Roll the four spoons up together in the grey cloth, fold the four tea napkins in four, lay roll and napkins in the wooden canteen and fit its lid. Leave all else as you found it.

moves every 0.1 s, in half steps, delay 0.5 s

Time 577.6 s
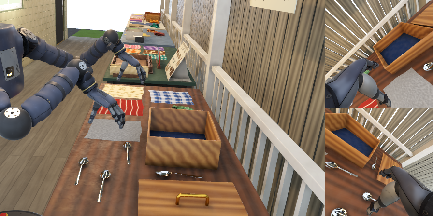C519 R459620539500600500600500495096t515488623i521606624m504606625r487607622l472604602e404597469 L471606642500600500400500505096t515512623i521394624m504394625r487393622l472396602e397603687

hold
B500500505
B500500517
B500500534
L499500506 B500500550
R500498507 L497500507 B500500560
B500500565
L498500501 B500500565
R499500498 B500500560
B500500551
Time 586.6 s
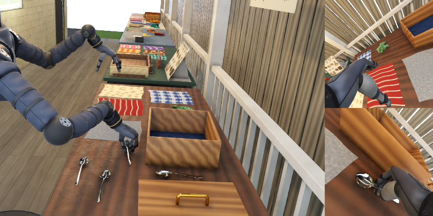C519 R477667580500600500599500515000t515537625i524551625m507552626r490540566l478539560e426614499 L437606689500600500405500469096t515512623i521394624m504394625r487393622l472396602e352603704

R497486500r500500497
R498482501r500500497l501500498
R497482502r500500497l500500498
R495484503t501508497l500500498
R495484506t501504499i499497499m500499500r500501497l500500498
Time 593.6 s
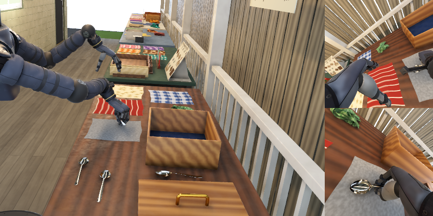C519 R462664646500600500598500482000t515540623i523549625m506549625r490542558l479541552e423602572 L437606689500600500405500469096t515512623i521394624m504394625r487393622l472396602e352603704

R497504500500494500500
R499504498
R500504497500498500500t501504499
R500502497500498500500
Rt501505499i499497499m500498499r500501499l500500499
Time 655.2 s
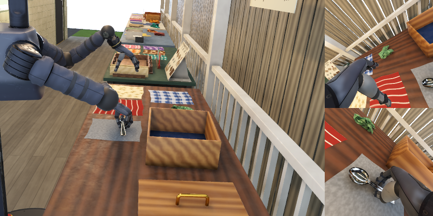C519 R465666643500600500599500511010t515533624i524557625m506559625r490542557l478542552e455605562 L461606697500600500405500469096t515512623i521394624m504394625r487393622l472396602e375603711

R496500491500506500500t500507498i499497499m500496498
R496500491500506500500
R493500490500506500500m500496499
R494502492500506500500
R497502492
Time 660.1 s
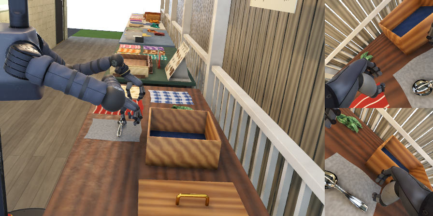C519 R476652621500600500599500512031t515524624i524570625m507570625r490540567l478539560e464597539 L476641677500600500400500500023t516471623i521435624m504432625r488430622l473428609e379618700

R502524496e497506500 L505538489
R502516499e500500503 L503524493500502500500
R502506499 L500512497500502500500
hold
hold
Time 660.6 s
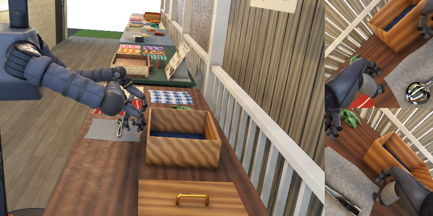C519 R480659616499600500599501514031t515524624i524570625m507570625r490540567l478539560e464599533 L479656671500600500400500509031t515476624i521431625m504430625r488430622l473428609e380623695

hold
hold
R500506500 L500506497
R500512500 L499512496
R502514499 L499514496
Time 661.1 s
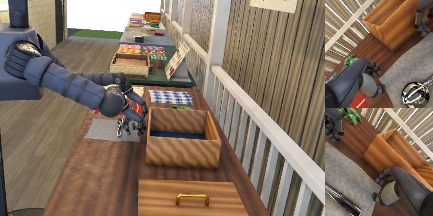C519 R481663616499600500599501514031t515524624i524570625m507570625r490540567l478539560e463600532 L480662670499600500401500512031t515476624i521430625m504430625r488430622l473428609e380625693

R502512499 L500512497500500497500
R502512499499502498500 L499512496
R502512499 L499512496
L500508497
R500502500
hold
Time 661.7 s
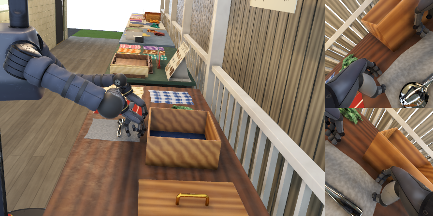C519 R481665616499600500599501514031t515524624i524570625m507570625r490540567l478539560e463601532 L480665669500600500401500512031t515476624i521430625m504430625r488430622l473428609e380625693

hold
R500500500 L500500500
R500502500 L500502500
R500504500
L500504500
R500502500
R500504500 L500502500
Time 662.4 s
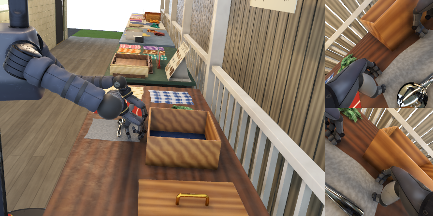C519 R481667616500600500599500514031t515524624i524570625m507570625r490540567l478539560e462602533 L480667668501600500401501512031t515476624i521430625m504430625r488430622l473428609e379626692

L500504500
hold
R500504500t500500501
R500506500 L500506500
Ri500500501
hold
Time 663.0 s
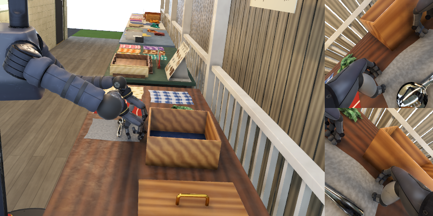C519 R481667616500600500599500514031t515524624i524570625m507570625r490540567l478539560e462602533 L480667668501600500401501512031t515476624i521430625m504430625r488430622l473428609e379626692

hold
Lt500501501
hold
Rt500506500i500493500m500495500 Lt500496500i500504500m500504500r500505500l500505500
Lt500495500
Rt500506500m500495500 Lt500494500i500504500m500504500r500505500l500505500
Rt500506499i500493499m500495500 Li500505500m500504500r500505500l500505500
R502506499t500506499i500493499m500495500 Lt500494499m500504500r500505500l500505500
R502506499t500506500m500495500 Lt500494499i500505500m500504500r500505500l500505500
R502506499i500495500m500495500 Li500505500m500504500r500505500l500505500
Rt500504500i500496500m500495500 Lt500496500i500505500m500504500r500505500l500505500
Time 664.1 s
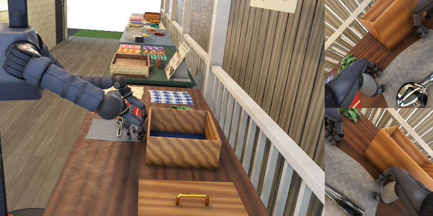C519 R481667616500600500599500514022t515528625i523564626m507566625r490540567l478539560e462602533 L480667668501600500401501512026t515474625i521433625m504433625r488434622l472432609e379626692

R502506499500500500500t500506500i500496500m500495500 Lt500497500i500505500m500504500r500505500l500505500
Rt500507499i500495500m500495500 Lt500496500i500505500m500504500r500505500l500505500
Rt500507499i500495500m500495500 Lt500495500i500505500m500504500r500505500l500505500
Rt501507500i500495500m500495500 Lt500495500i500506500m500504500r500506500l500505500
Ri500495499m500495500 Lt500495500i500506500m500504500r500506500l500505500
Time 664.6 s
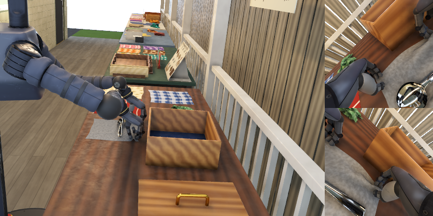C519 R481667616500600500599500514009t515533625i524556625m507559625r490540567l478539560e462602533 L480667668501600500401501512014t515468624i521440625m504439625r488441622l472439609e379626692

Rt500505500m500494500 Lt500494500i500506499m500504500r500505500l501505500
R502508499t502519492i497490496m499491495r500500498l501501499 Li500506498m500505500
Rt504536482i494483492m497483490r500500497l501500497 Lt500494500m500505500
Rt507547471i491477488m496478485 Lt500492499m500505500l500501500
Rr500500497l501500497 Lm500504500
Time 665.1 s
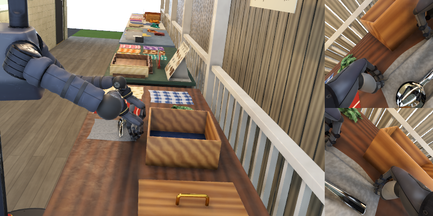C519 R481667616500600500599500514000t515539625i524551626m507552626r490540567l478539560e462602533 L480667668501600500401501512003t515464625i521447626m504445625r488449622l472447609e379627692

Rr500500497l501500497 Lt500488496i499503499m500502499
L501506502t503472488i498513495m501506496
Rr500500497l500500498 Lt505458476i497521489m501511493
Rr499500497l500500498 Lt506457473i498525487m501512493
Rl500500498
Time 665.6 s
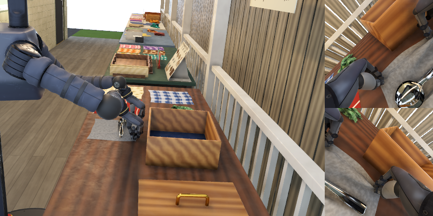C519 R481667616500600500599500514000t514539625i524548625m507550626r491540564l479539557e462602533 L480667668501600500401501512000t515461626i521451625m504451626r488453622l473451609e379626692

Rr500501497l500501498 L500506500
Rr500501498
Rl500501499
R500508497r500501499l500501499
Lt508464476
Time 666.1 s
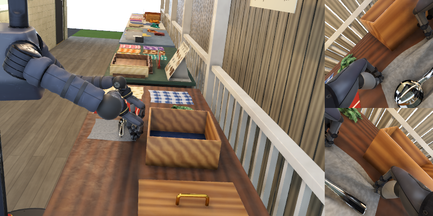C519 R481667616500600500599500514000t514540625i524547625m507550626r491540560l479539554e462602533 L480667668501600500401501512000t514453623i521449626m505452625r488453622l472451609e379627692

Rr500501499l500501499 L500508500
Rr499501499l500501499
Rr499502499 L500506500
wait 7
R499500498 L498500501
R498494497 L496492501500500503500
R498486497 L496486501
R496482498 L497482500
R496482501 L497482500
R496484501 L496482501i497526486
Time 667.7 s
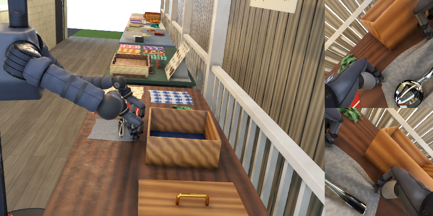C519 R481667616500600500599500514000t514540625i524547625m507550626r490543556l478542551e462602533 L480667668501600500401501512000t513451623i521449626m504453625r488453622l472451609e379627692

R496484501 L496484501501500502500
R497486500 L497486500
R499492498 L499490498t501504501i499502499m500497501r500496500l500496500
hold
Lt501501500i499504498
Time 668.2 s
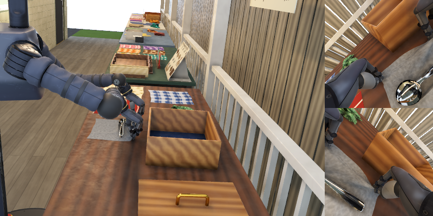C519 R480663616500600500599500514000t514540625i524547625m507550626r490543556l478542551e463601532 L479663668500600500401500512000t514451623i521449626m504453624r488453622l472451609e379626693

Lt501489495i499510496m500501499
Lt502486494i499511496
Lt501491496i499509497m500500499
Lt500499499i499505498m500498500
Lt500503500i500503499m499498501
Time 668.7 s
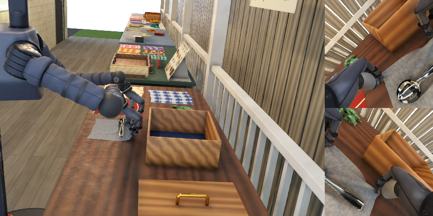C519 R480661615500600500599500514000t514540625i524547625m507550626r490543556l478542551e463600532 L479661668499600500401499512000t515454623i521446626m504452625r488450622l473448609e379625694

Lt500502500
Lt500502500i500502500m499498501
Lt499510502i501490502m499492502r500502498
Lt498530504i502471503m498479505r502512486l504506495
Lt498541503i502459500m500458504r503517465l509516479
Lt501544499i501458497m502454500r502511455l508516461
Lt502531497i500474496m503469498r500499460l502507459
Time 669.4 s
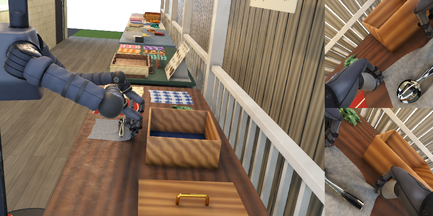C519 R480661615500600500599500514000t514540625i524547625m507550626r490543556l478542551e463600532 L479661668499600500401499512000t515455623i523447626m503451625r488449622l472447609e379625694

Li500486496m504486497r500493479l500499473
Lt501509498i500492497m503491497
Lt500505499r500498498l501500497
Li500495498m501496498l500500498
Lt500501500m500499499r500500499
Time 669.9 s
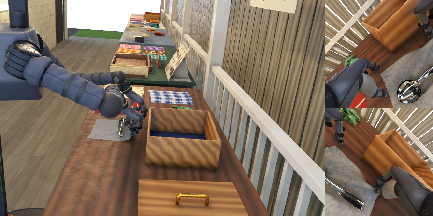C519 R480661615500600500599500514000t514540625i524547625m507550626r490543556l478542551e463600532 L479661668499600500401499512066t513493626i524411629m502413630r490467588l480463590e379625694

Lt500489502i500504500m500507500l500499498
Lt500488502i500509500m500512500
L502500499500502500500t500486501m500512500l500499499
L502500496t500491500m500512500
L502500496499502498500i500506499m500512500
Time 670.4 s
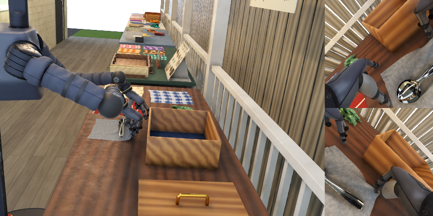C519 R480661615500600500599500514000t514540625i524547625m507550626r490543556l478542551e463600532 L479661668499600500401499512096t515513623i524398626m506394625r490459567l479462561e379625694

L500500497i500510500m500512500
Lt500498498i500511500m500512500
L500500497t500491500i500510500m500512500
L500500497500502500500t500489500i500511500m500505500
L500500497t500489500i500505500m500505500
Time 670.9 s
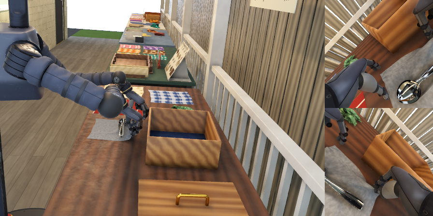C519 R480661615500600500599500514000t514540625i524547625m507550626r490543556l478542551e463600532 L479661668499600500401499513074t515497627i524408626m506409625r490460566l479461560e379625694

L500500497t500490500i500505500
L500500497499502498500t501495499i500505499m500505499l500500499
L500500497t500500499i500502500m500501500l501500500
L500500497t500496499i500503499m500502499
L502500496500502500500t501482497i499508498m500508498r500500498l500500498
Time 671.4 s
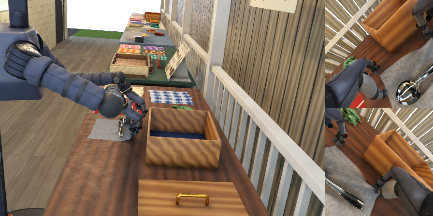C519 R480661615500600500599500514000t514540625i524547625m507550626r490543556l478542551e463600532 L479661667500600500401500514048t515488625i524424626m506425625r490460566l479461560e379625693

L502500496t500500501i499500500m500500501r499500500l499500500
L502504496499502498500t500502501i500497501m500497501r500500501l500500501
L500508497r500500501l500500501
L499510498
L500512500
